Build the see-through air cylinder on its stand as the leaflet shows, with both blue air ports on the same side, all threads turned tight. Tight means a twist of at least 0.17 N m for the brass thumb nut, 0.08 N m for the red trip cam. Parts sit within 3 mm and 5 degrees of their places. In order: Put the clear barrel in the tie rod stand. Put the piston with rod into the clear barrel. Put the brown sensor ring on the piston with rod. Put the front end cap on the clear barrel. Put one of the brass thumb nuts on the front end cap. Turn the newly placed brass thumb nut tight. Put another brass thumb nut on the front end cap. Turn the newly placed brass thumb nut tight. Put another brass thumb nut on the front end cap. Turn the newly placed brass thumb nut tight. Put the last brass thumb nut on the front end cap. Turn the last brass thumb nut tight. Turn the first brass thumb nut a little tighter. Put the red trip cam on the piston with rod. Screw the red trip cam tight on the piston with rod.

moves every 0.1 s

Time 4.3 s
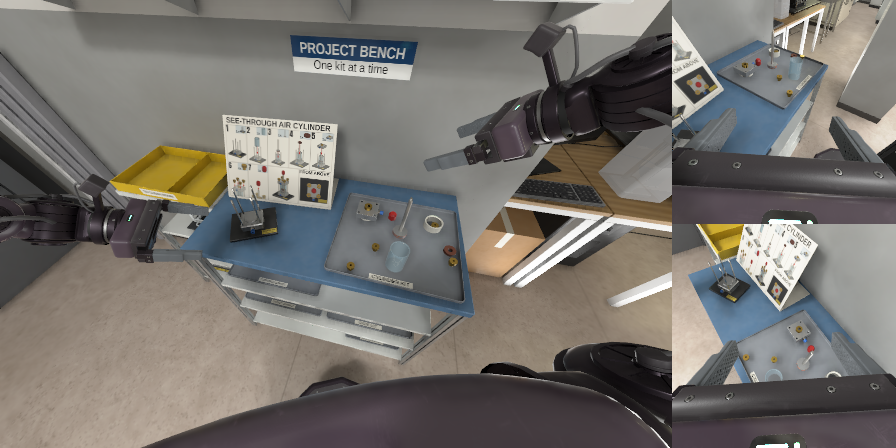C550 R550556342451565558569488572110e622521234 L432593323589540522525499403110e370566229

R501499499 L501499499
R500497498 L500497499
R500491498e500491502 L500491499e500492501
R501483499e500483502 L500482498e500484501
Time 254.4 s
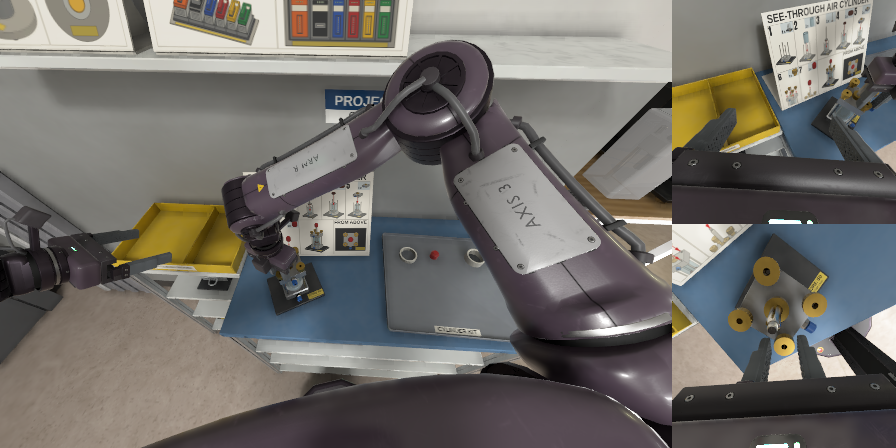C550 R464636320501600500592499462030e528526308 L402601321543557570585500448110e375552196

R502500499499448500500e498500499
R501498499500451500500e500503501
R501492499500470501500
R503487499500490500500
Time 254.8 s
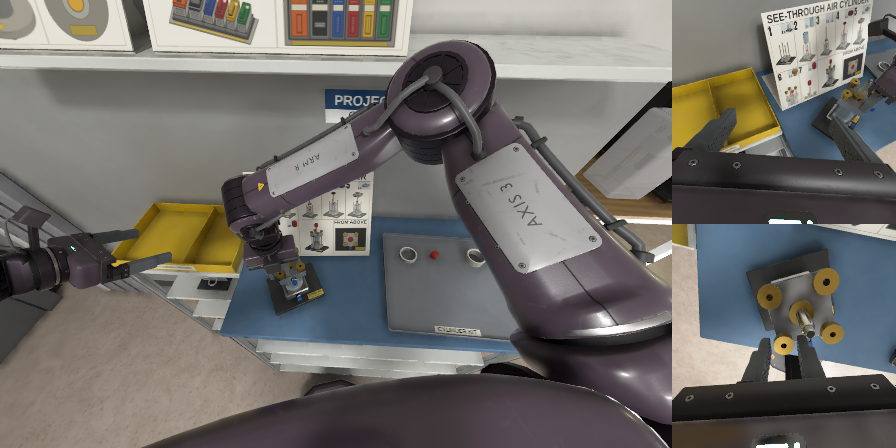C550 R464635320500600500597500526030e529525308 L402601321543557570585500448110e375552196

R510488498
R517493497
R522497500
R524499506
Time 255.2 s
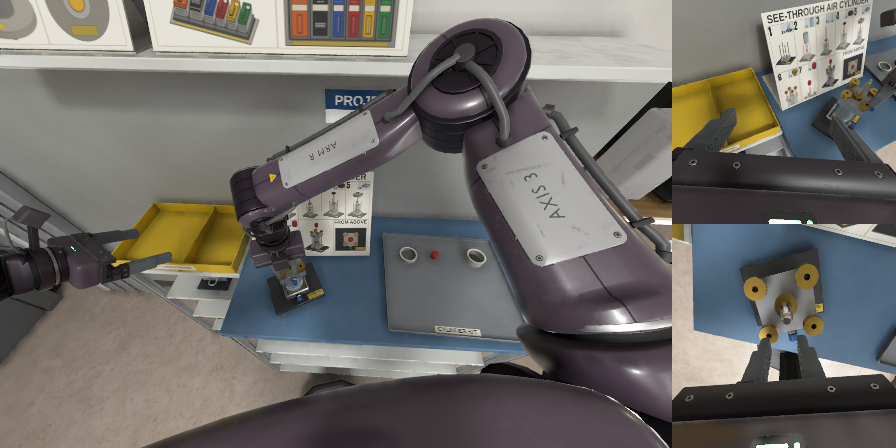C550 R470632320500600500596499527030e534522309 L402601321543557570585500448110e375552196

R521501512
R516502515
R509505511
R504508504
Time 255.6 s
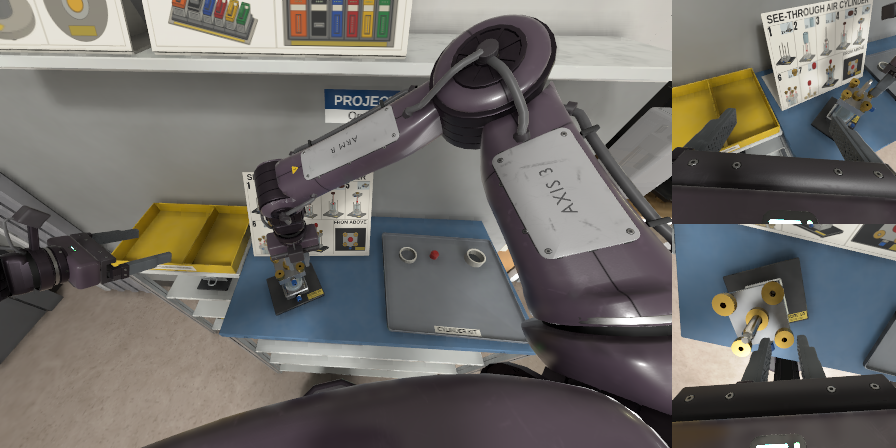C550 R477633325500600500596500527030e539522310 L401601321543557570585500448110e374552196

R502509500
R501508499
R501505499
hold
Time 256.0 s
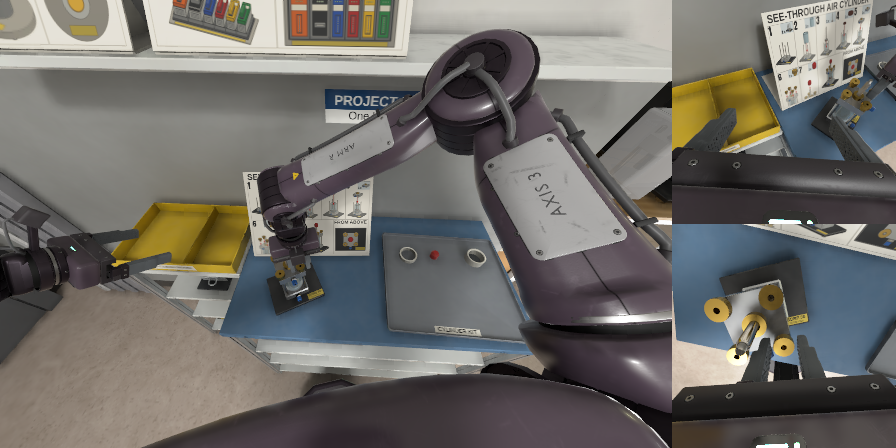C550 R477637326501600500596499527030e538525311 L401601321543557570585500448110e375552196

hold
R502499499500500501470
hold
R501499499500500500500
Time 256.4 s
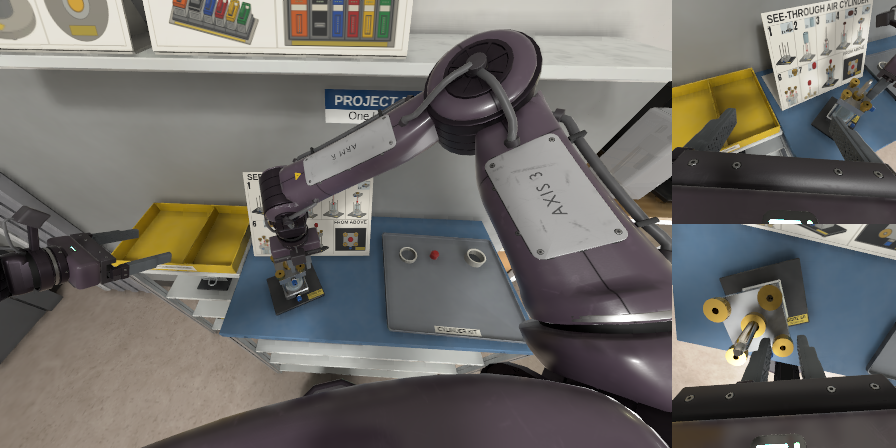C550 R477637326500600500596500527030e539525311 L401601321543557570585500448110e375552196

hold
hold
hold
R502499499500504500500
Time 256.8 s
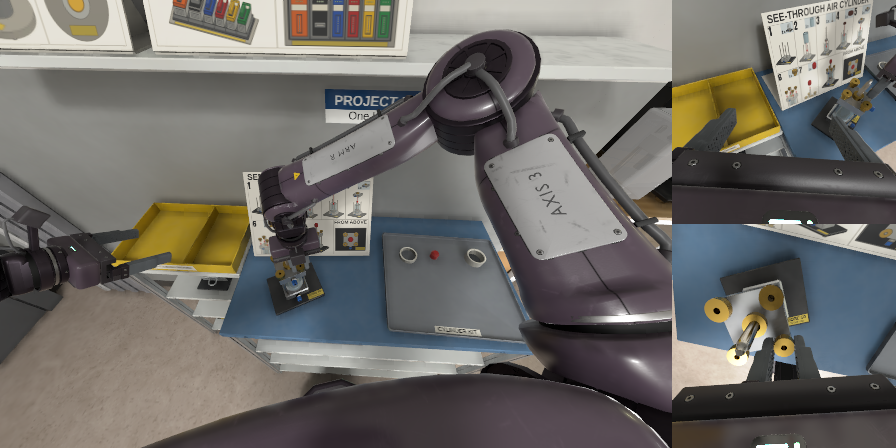C550 R477637326500600500596500527023e539525311 L401601321543557570585500448110e375552196

R502499499500522500500
R502499499500543500500
R502499499500552500500e504514506
R502499499500553500500
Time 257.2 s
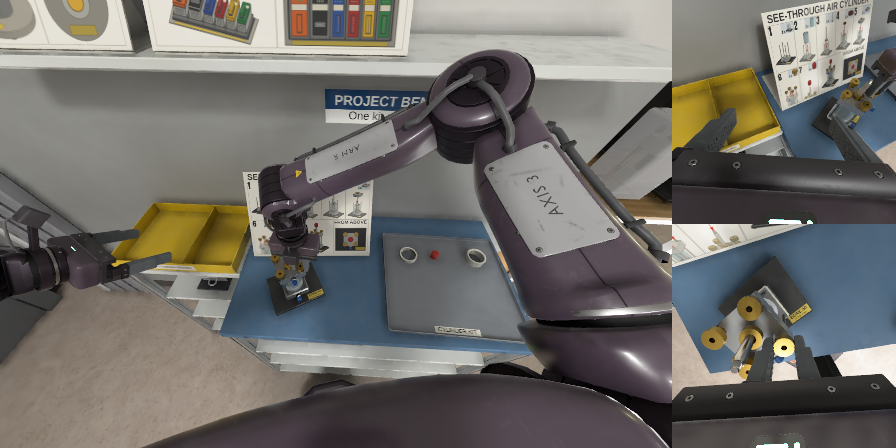C550 R477637326500600500596500474023e541529313 L402601321543557570585500448110e375552195

R502499499500554500500
R501499499500554500500
R501499499501554500500e502515504
R501499499501555500500
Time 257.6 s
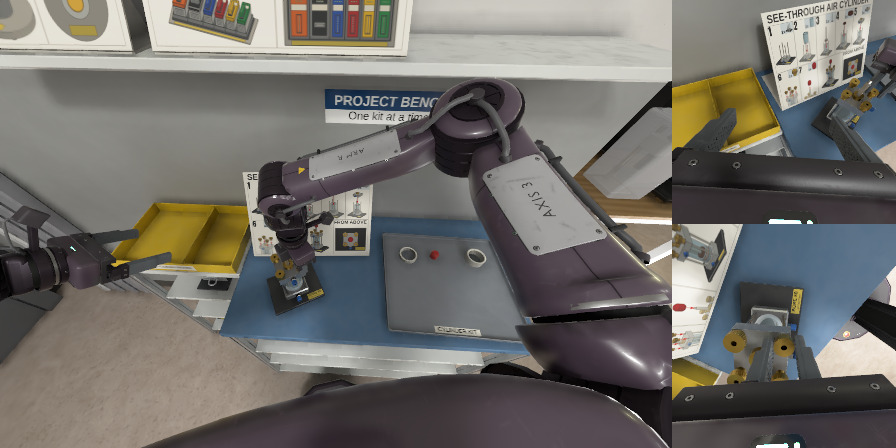C550 R477636326500600500547500412024e544536316 L401601321543557570585500448110e375552196

R501500499500554500500
R501500499500550500500e500509502
R501500500500532500500
hold
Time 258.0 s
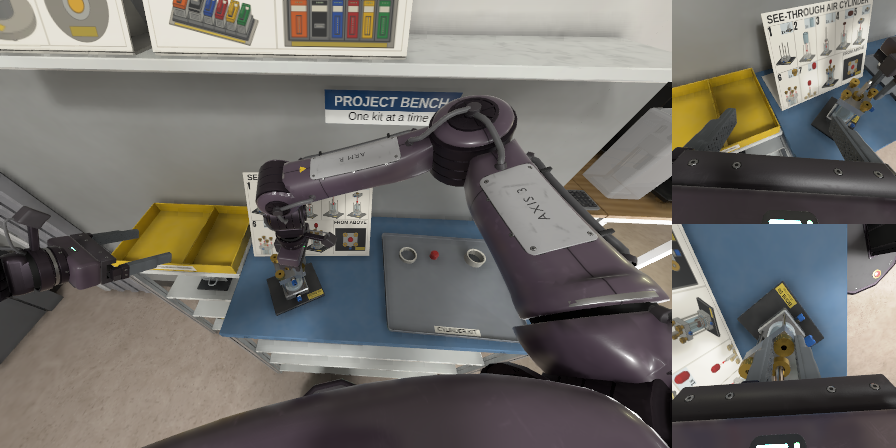C550 R477637326501600500481500402023e545540317 L401601321543557570585500448110e375552196

hold
hold
R502500500500500500510
R502500500500500500507
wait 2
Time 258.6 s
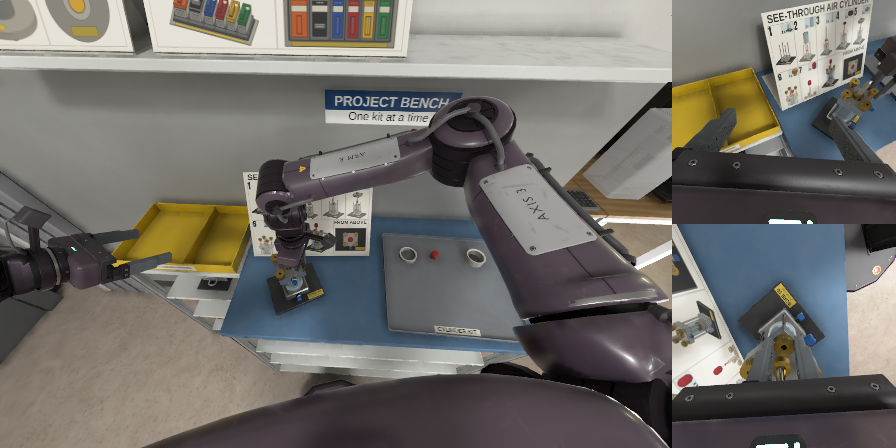C550 R477637326501600500480500402023e545540317 L401601321543557570585500448110e375552196

hold
hold
R501495498
R500488498
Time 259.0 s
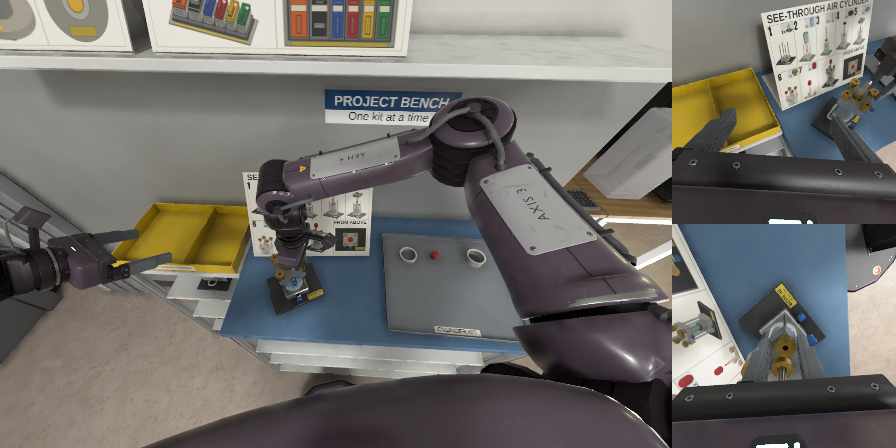C550 R477636326501600500480500402030e545540317 L401601321543557570585500448110e375552196

R499487494
R495491488e494491497
R489495485e486488495
R483497485e480491494
